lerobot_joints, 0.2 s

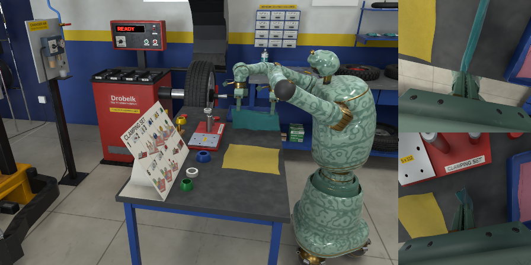R joints 131 -5 -102 51 -98 112 -160, 598 46 153, 0 6 -100, -3 -100 -6, 2. L joints 137 22 -92 113 155 -111 125, 413 57 146, 0 7 -100, -3 -100 -7, 3. Torso joints 170. Base. Camera 518 1630 723, 17 -89 -41, -98 -19 -1
{"right_j1.pos": 130.7, "right_j2.pos": -5.2, "right_j3.pos": -101.6, "right_j4.pos": 50.7, "right_j5.pos": -97.9, "right_j6.pos": 111.8, "right_j7.pos": -160.0, "right_grip.pos": 2, "left_j1.pos": 136.5, "left_j2.pos": 21.9, "left_j3.pos": -92.3, "left_j4.pos": 113.4, "left_j5.pos": 154.7, "left_j6.pos": -111.5, "left_j7.pos": 124.6, "left_grip.pos": 3, "t1.pos": 170.3, "forward.pos": 0.0, "left.pos": 0.0, "turn_left.pos": 0.0}

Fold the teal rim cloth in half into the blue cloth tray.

{"right_j1.pos": 130.7, "right_j2.pos": -5.2, "right_j3.pos": -101.6, "right_j4.pos": 50.6, "right_j5.pos": -97.9, "right_j6.pos": 111.8, "right_j7.pos": -160.1, "right_grip.pos": 4, "left_j1.pos": 136.4, "left_j2.pos": 22.0, "left_j3.pos": -92.4, "left_j4.pos": 113.6, "left_j5.pos": 154.6, "left_j6.pos": -111.4, "left_j7.pos": 124.6, "left_grip.pos": 5, "t1.pos": 170.4, "forward.pos": 0.0, "left.pos": 0.1, "turn_left.pos": 0.0}
